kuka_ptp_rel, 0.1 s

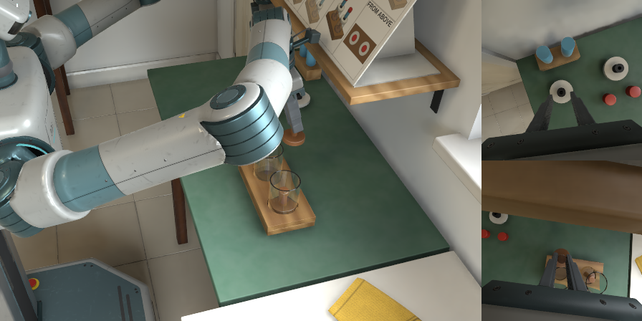R joints 119 22 -104 96 -79 80 -109, 653 -65 960, 27 0 -96, 1 -100 0, 21. L joints 96 44 -85 68 89 -92 14, 755 401 872, 13 -3 -99, -17 -99 0, 44. Torso joints 520. Base. Camera 251 -992 1720, 21 72 -66, 96 -27 1

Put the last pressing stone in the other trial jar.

R: PTP_REL {A1 0.10, A2 0.47, A3 0.25, A4 1.27, A5 0.89, A6 0.40, A7 0.69}
R: GRIP(13.4)
